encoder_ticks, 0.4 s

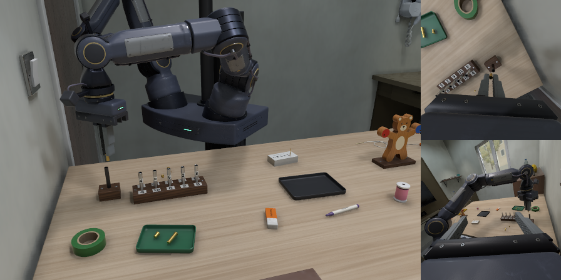R joints 7 3 -3 128 71 72 61, 353 -70 313, 18 98 -10, 96 -20 -22, 110. L joints 14 57 46 61 123 -85 40, 609 171 126, 0 0 -100, 18 -98 0, 8. Torso joints 517. Camera 1034 776 426, -75 -54 -37, -58 81 -2
2124,2082,2010,3505,2859,2871,2738,110,2202,2702,2574,2741,3448,1079,2506,8,517

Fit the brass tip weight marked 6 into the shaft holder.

2125,2083,2010,3505,2859,2871,2737,110,2332,2599,2606,2897,3473,1118,2491,6,517
